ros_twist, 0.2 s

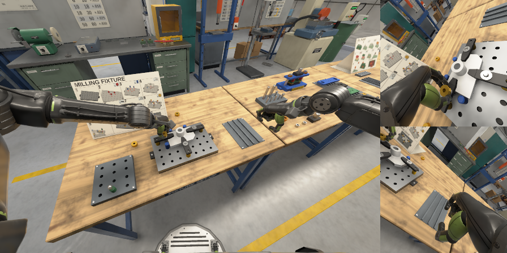R 491 -333 165, 0 0 -100, 91 42 0, 21, tips 16 21 106, 17 72 108, 6 44 74, -10 40 66, -21 39 60. L 518 116 90, 0 1 -100, -96 27 1, 25, tips 16 -27 124, 24 -66 125, 6 -67 125, -10 -41 59, -21 -40 53. Base. Head -1 46. Camera 104 -3 570, 69 -1 -72, -2 -100 0

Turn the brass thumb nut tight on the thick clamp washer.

right_twist: {linear: {x: 0.001, y: 0.002, z: 0.000}, angular: {x: 0.00, y: 0.00, z: 0.00}}
right_gripper: {position: 0.021}
right_thumb: {thumb_x: 0.000, thumb_y: 0.000, thumb_z: 0.000}
right_index: {index_x: 0.000, index_y: 0.000, index_z: 0.000}
right_middle: {middle_x: 0.000, middle_y: 0.000, middle_z: 0.000}
right_ring: {ring_x: 0.000, ring_y: 0.000, ring_z: 0.000}
right_little: {little_x: 0.000, little_y: 0.000, little_z: 0.000}
left_twist: {linear: {x: -0.001, y: 0.002, z: -0.001}, angular: {x: 0.00, y: 0.00, z: -1.15}}
left_gripper: {position: 0.010}
left_thumb: {thumb_x: 0.000, thumb_y: 0.000, thumb_z: 0.000}
left_index: {index_x: 0.000, index_y: 0.000, index_z: 0.000}
left_middle: {middle_x: 0.000, middle_y: 0.000, middle_z: 0.000}
left_ring: {ring_x: 0.000, ring_y: -0.001, ring_z: -0.008}
left_little: {little_x: 0.000, little_y: -0.001, little_z: -0.006}
cmd_vel: {linear: {x: 0.000, y: 0.000}, angular: {z: 0.00}}
head: {pan: 0.00, tilt: 0.00}
